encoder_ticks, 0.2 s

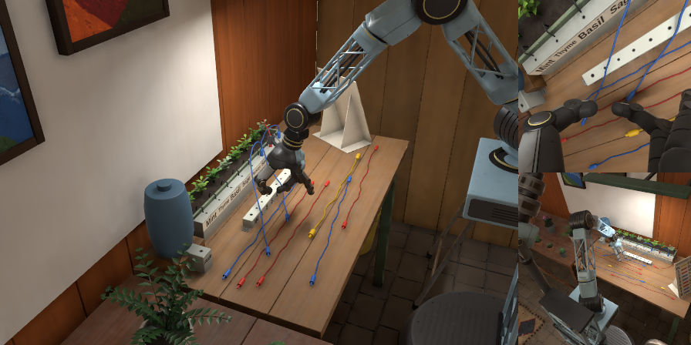R joints -39 36 -22 110 37 20 113, 718 258 922, 30 11 -95, -51 -82 -25, 21, tips 0 -23 158, 30 125 157, 0 21 160, -30 124 157. Torso joints 509. Base. Camera 168 1403 1750, 40 -76 -51, -90 -44 -3
1606,2462,1797,3303,2468,2279,3337,21,0,-23,158,30,125,157,0,21,160,-30,124,157,509,0,0,2048

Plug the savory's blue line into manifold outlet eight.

1522,2507,1723,3249,2455,2379,3473,20,0,-23,158,30,125,157,0,22,160,-30,124,157,509,0,0,2048
